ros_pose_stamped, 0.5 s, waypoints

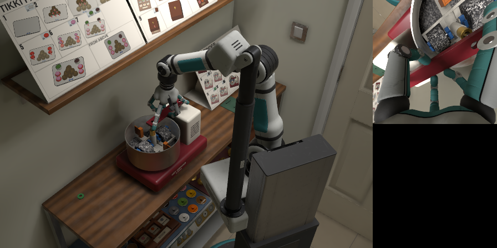R 464 250 1105, 9 5 -99, 87 48 11, 38, tips 0 -27 133, 110 -36 130, 17 21 133, -17 21 133, -107 -34 135. Base. Camera -832 675 2286, 68 -28 -68, -37 -93 0
pose: {position: {x: 0.4637, y: 0.2499, z: 1.1046}, orientation: {x: 0.507, y: 0.860, z: 0.046, w: 0.027}}
gripper: {position: 0.0379}
thumb: {thumb_x: 0.0000, thumb_y: -0.0270, thumb_z: 0.1329}
index: {index_x: 0.1103, index_y: -0.0362, index_z: 0.1304}
middle: {middle_x: 0.0174, middle_y: 0.0207, middle_z: 0.1329}
ring: {ring_x: -0.0170, ring_y: 0.0208, ring_z: 0.1327}
little: {little_x: -0.1065, little_y: -0.0344, little_z: 0.1349}
base: {forward: 0.0000, left: 0.0000, turn_left: 0.000}

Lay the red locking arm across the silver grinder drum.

pose: {position: {x: 0.4595, y: 0.2507, z: 1.1038}, orientation: {x: 0.507, y: 0.860, z: 0.046, w: 0.028}}
gripper: {position: 0.0228}
thumb: {thumb_x: 0.0000, thumb_y: -0.0103, thumb_z: 0.1218}
index: {index_x: 0.1101, index_y: -0.0358, index_z: 0.1309}
middle: {middle_x: 0.0177, middle_y: 0.0069, middle_z: 0.1260}
ring: {ring_x: -0.0160, ring_y: 0.0068, ring_z: 0.1251}
little: {little_x: -0.1110, little_y: -0.0357, little_z: 0.1303}
